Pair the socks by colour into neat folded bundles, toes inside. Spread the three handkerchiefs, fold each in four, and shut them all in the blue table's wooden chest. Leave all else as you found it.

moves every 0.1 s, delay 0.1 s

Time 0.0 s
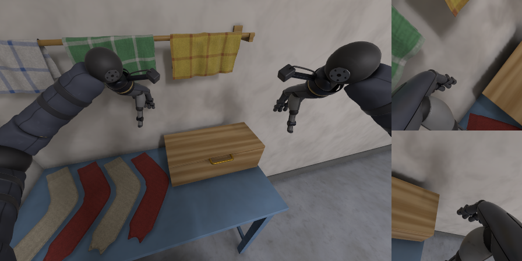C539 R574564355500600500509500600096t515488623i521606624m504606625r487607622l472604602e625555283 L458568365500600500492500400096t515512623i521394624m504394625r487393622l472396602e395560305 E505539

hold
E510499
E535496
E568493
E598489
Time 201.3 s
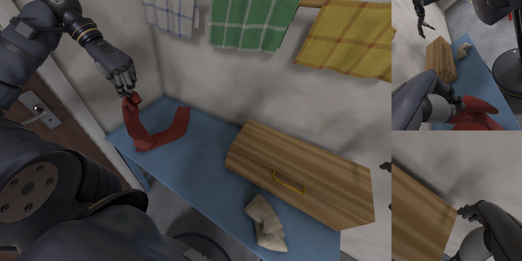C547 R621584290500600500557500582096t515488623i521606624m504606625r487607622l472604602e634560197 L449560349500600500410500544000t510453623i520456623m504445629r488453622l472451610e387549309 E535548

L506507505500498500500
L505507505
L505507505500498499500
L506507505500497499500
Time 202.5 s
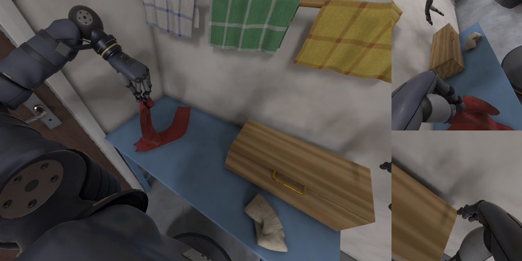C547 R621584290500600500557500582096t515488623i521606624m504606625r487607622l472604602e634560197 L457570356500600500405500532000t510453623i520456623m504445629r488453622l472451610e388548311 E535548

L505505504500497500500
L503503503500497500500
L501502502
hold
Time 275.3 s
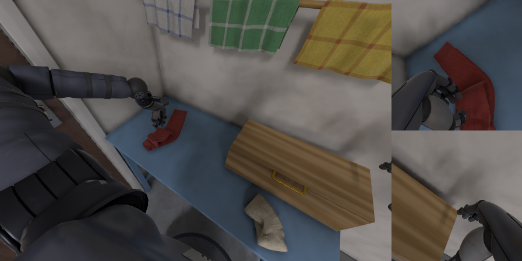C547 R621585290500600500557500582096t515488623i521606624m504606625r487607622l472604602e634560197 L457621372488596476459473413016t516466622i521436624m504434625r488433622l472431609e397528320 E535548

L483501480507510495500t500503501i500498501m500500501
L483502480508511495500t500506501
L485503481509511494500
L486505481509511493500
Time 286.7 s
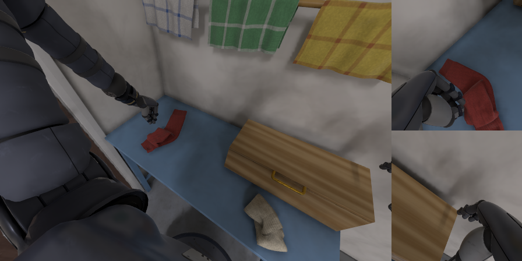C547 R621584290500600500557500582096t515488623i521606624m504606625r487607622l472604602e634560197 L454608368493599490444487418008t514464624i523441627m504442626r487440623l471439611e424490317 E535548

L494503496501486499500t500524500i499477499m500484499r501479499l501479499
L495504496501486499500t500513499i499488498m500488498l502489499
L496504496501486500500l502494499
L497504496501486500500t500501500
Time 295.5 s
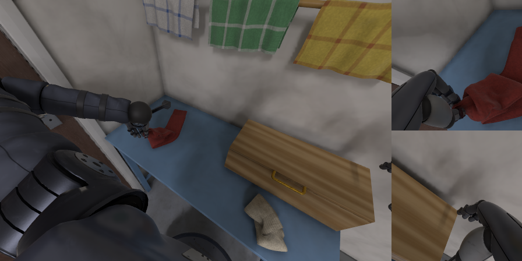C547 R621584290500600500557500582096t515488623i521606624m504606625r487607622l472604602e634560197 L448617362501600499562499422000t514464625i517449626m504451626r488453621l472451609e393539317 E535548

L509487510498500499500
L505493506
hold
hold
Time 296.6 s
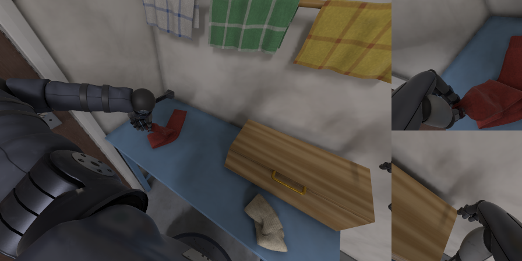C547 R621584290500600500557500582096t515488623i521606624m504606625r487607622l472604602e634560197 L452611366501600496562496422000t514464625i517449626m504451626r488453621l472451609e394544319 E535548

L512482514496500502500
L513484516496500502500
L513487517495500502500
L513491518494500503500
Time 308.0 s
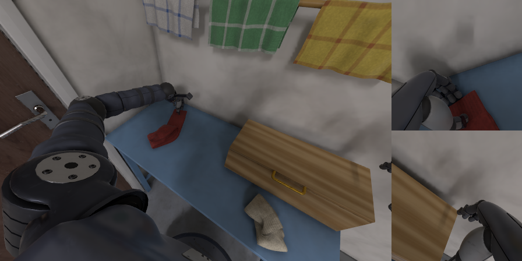C547 R621584290500600500557500582096t515488623i521606624m504606625r487607622l472604602e634560197 L479638422500600500479500402030t515476624i521431625m504431625r487430622l472428609e421570340 E535548

hold
L501501500
L500502500
hold
L500501499
hold
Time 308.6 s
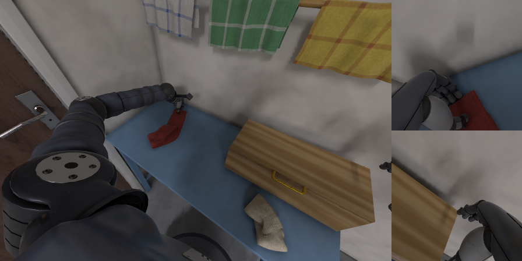C547 R621584290500600500557500582096t515488623i521606624m504606625r487607622l472604602e634560197 L479638422500600500479500402030t515476624i521431625m504431625r487430622l472428609e421571340 E535548

L500501500
hold
L500501500t499500500
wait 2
Lt500495500i500504500m500504500r500506500l500505500
L500502500
L500503500i500504500m500504500r500506500l500505500
Lt500495500i500504500m500505500r500506500l500505500
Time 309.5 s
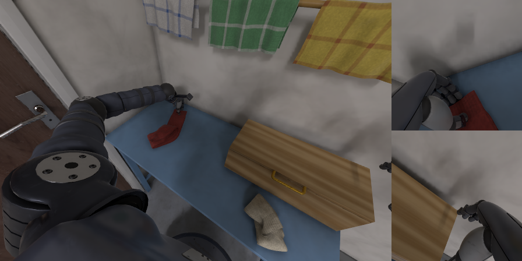C547 R621584290500600500557500582096t515488623i521606624m504606625r487607622l472604602e634560198 L479638422500600500479500402024t515473624i521434625m504434625r487435622l472433609e421571340 E535548

Li500504500r500506500l500505500
Lt500495500i500505500m500505500r500506500l500506500
Lt500494500i500505500m500505500r500506499l501506500
Lt500494500i500505500m500505500r500506499l501506500
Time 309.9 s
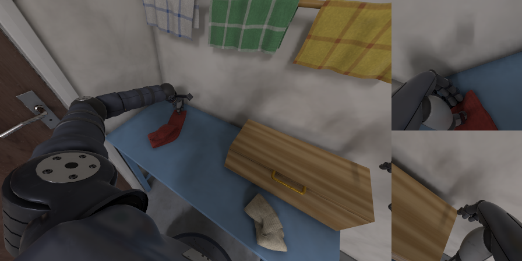C547 R621584290500600500557500582096t515488623i521606624m504606625r487607622l472604602e634560198 L479638422500600500479500402015t515470625i521439625m504440625r487442622l472439609e421571340 E535548

Lt500494500i500505500m500505500r500506500l500506500
Lt501493499i500505500m500505500r500505500l500505500
Lt501493499i500505500m500505500r500505500l500505500
Lt501493500i500506500m500505500r500505500l500505500
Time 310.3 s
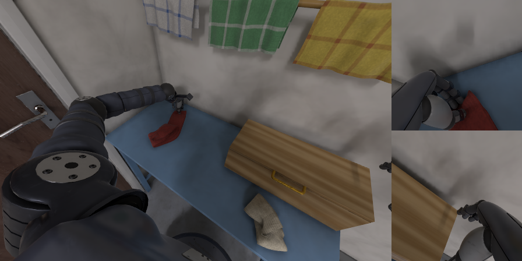C547 R621584290500600500557500582096t515488623i521606624m504606625r487607622l472604602e634560198 L479638422500600500479500402004t515465625i521445626m504446625r487449622l472446609e421571340 E535548

Lt500494500i500506499m500506500r500503500
Lt500499499i500507498m500506499
Lt501491497m500503498
Lt502483494i499509496m500504497
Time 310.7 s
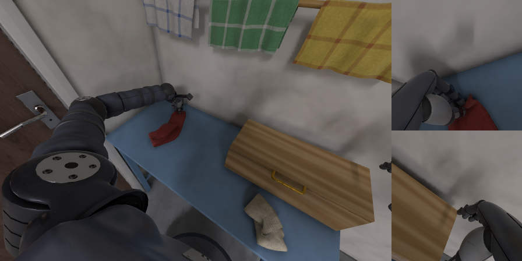C547 R621584290500600500557500582096t515488623i521606624m504606625r487607622l472604602e634560198 L479638422500600500479500402000t515464625i522449626m504450626r487453622l472451609e421571340 E535548

Lt502475491i498512495m501505497
Lt502475491i498513495m501506497
hold
hold
hold
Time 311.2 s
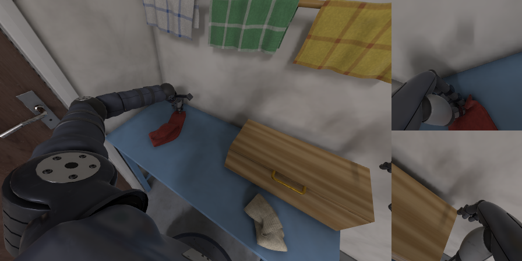C547 R621584290500600500557500582096t515488623i521606624m504606625r487607622l472604602e634560198 L479638422500600500479500402000t515462625i521448626m504450625r487453622l472451609e421571340 E535548

hold
L500497499
L500493498501500500500
L499488497502500499500
L498484495503500499500
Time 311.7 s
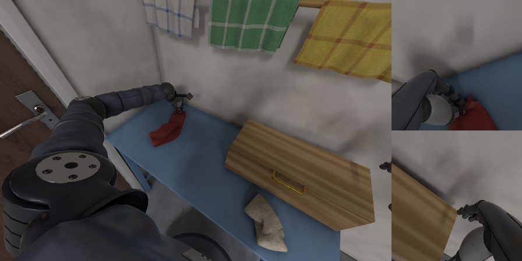C547 R621584290500600500557500582096t515488623i521606624m504606625r487607622l472604602e634560197 L479636421500600501479501402000t515461625i521448626m504450626r487453622l472451609e419570339 E535548

L498483494503501499500
L498485494503502500500
L498486493503502500500
L498486492503502499500
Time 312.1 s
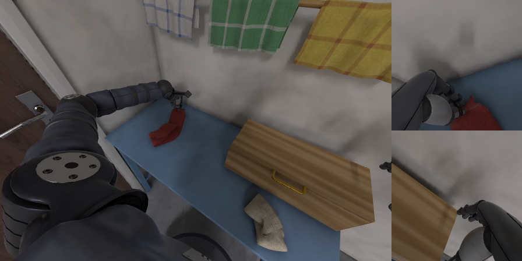C547 R621584290500600500557500582096t515488623i521606624m504606625r487607622l472604602e634560197 L479630419501600505477505403000t515461625i521448626m504450626r487453622l472451609e416567337 E535548

L497485490503503499500
L496485490503503499500
L496486489504503498500
L496487488504504498500
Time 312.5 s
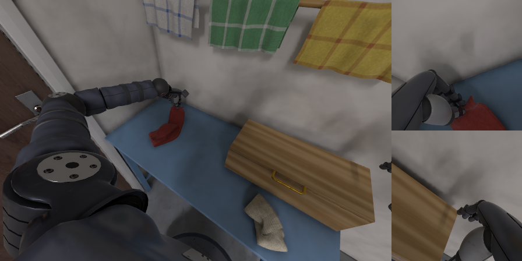C547 R621584290500600500557500582096t515488623i521606624m504606625r487607622l472604602e634560197 L477623415503599511473512404000t515461625i521448626m504450626r487453622l472451609e408562333 E535548

L496488488503505499500
L495489488503504499500
L495491487504504498500
L495493487504504498500
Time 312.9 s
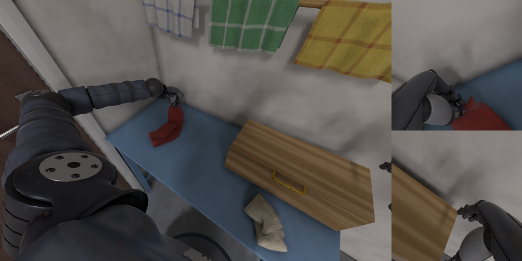C547 R621584290500600500557500582096t515488623i521606624m504606625r487607622l472604602e634560197 L475617409506598517467518407000t515461625i521448626m504450626r487453622l472451609e402557328 E535548

L494494487504504499500
L494495486504504498500
L494495486504504498500
L493496485504504498500
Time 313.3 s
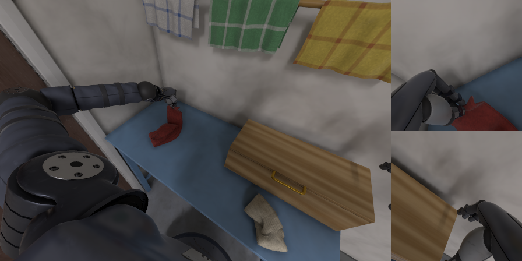C547 R621584290500600500557500582096t515488623i521606624m504606625r487607622l472604602e634560197 L473615404510597523462525411000t515461625i521448626m504450626r487453622l472451609e396552323 E535548

L493496484505504498500
L492497483505505498500
L492497484504505497500
L492498484504504497500
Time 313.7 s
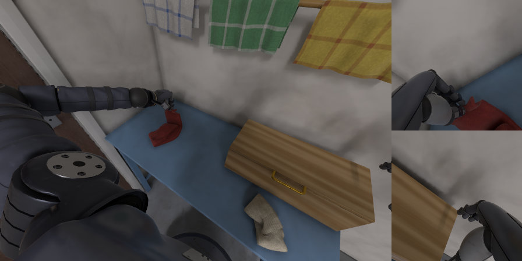C547 R621584290500600500557500582096t515488623i521606624m504606625r487607622l472604602e634560197 L470613397515595529457533416000t515461625i521448626m504450626r487453622l472451609e392545317 E535548

L493498484505504497500
L493499485505505497500
L492500486504505497500
L492502486504504498500
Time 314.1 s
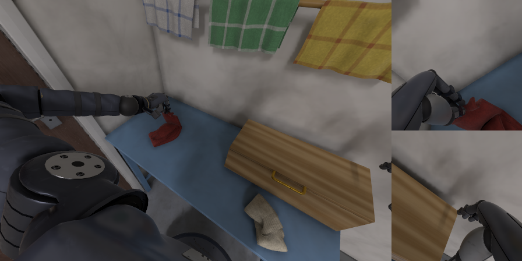C547 R621584290500600500557500582096t515488623i521606624m504606625r487607622l472604602e634560197 L467612390521591535453541422000t515461625i521448626m504450626r487453622l472451609e388541310 E535548

L492505486504504498500
L492507486504504497500
L493509487504504497500
L493510487504504497500
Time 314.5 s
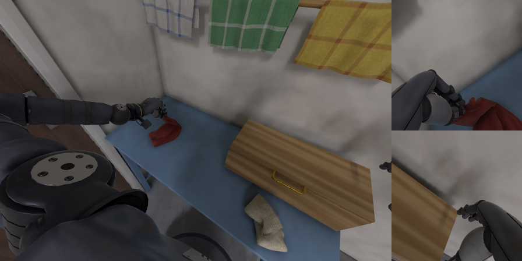C547 R621584290500600500557500582096t515488623i521606624m504606625r487607622l472604602e634560197 L464615384527588539450547427000t515461625i521448626m504450626r487453622l472451609e385543304 E535548

L492511487504504497500e491517483
Re500499500 L492512488504504497500e492520481
Re500500500 L493512489504505497500e494518484
L493512489504505497500e497511489
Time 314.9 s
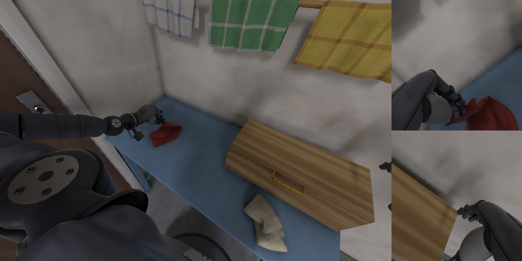C547 R621584290500600500557500582096t515488623i521606624m504606625r487607622l472604602e634560197 L461619379532585542449553433000t515461625i521448626m504450626r487453622l472451609e382549298 E535548

L494513490504504497500e500500500
L495513491503504497500e503494508
L496511493502504497500e503494510
L498508495502503498500e503495509
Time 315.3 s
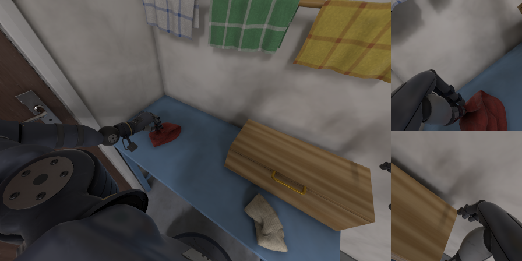C547 R621584290500600500557500582096t515488623i521606624m504606625r487607622l472604602e634561197 L458625374540580545447560440000t515461625i521448626m504450626r487453622l472451609e382549298 E535548

L499504497501502499500
L500501499500501500500
hold
hold
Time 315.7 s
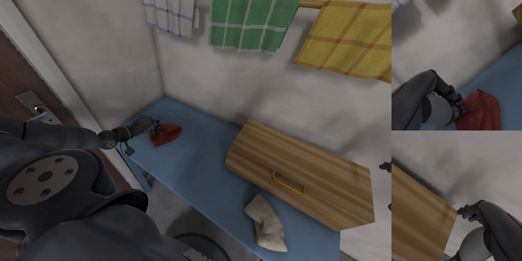C547 R621584290500600500557500582096t515488623i521606624m504606625r487607622l472604602e634560197 L458626373542579545446561442000t515461625i521448626m504450626r487453622l472451609e383549300 E535548

hold
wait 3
L498501498498500502500
L497502497496500504500
Re500500501 L498501497496500505500e499494498
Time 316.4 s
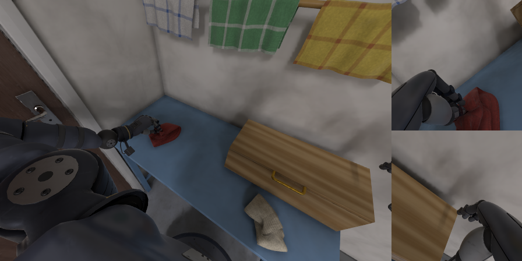C547 R621584290500600500557500582096t515488623i521606624m504606625r487607622l472604602e634560197 L457627373540582542444558440000t515461625i521448626m504450626r487453622l472451609e383548299 E535548

L498501497496500505500
hold
hold
hold
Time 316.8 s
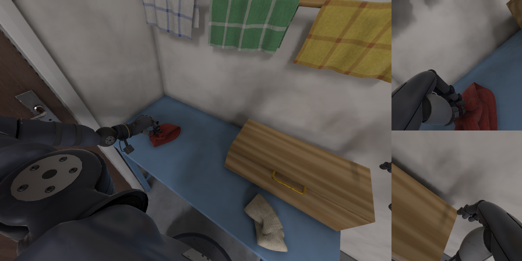C547 R621584290500600500557500582096t515488623i521606624m504606625r487607622l472604602e634560197 L457627372536585539442553438000t515461625i521448626m504450626r487453622l472451609e382547298 E535548

hold
L500499499499500500500
L499497499498500500500t502485494i499508497m500500498r500495501l499495501
L499495498498500501500t501502498i500493500m499488500r499484501l498485501
L499494498t500516499i500483500m500480501r500479501l499477500
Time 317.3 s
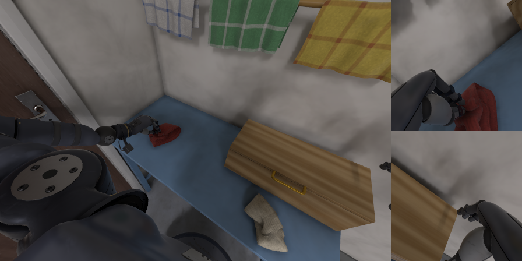C547 R621584290500600500557500582096t515488623i521606624m504606625r487607622l472604602e634560197 L456626371535586537442551437000t515460624i521446626m504446625r487447622l471445610e382546297 E535548

L498493498499500501500t501520500i500482500m500484500r500479500l501483499
L498494498i500485499m500488500r501490499
L499495498t500506500i500494499r501495499l502495499
L499497498m500497500
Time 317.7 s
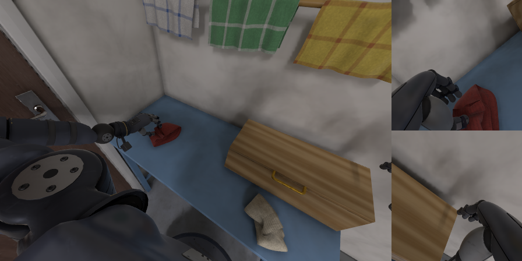C547 R621584290500600500557500582096t515488623i521606624m504606625r487607622l472604602e634560197 L456623370535586536441550437036t515479624i521428625m504428626r488428622l472428609e381545294 E535548

hold
hold
hold
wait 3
L500498502498499503500
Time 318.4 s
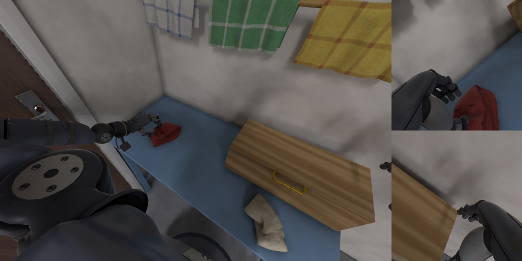C547 R621584290500600500557500582096t515488623i521606624m504606625r487607622l472604602e634560197 L455623370535586536441550437036t515479624i521428625m504427625r488427622l473425609e381545294 E535548

L501495502495498504500e500499498
L502493502495497504500e501491502
L502493502495497505500
L502494502495498505500
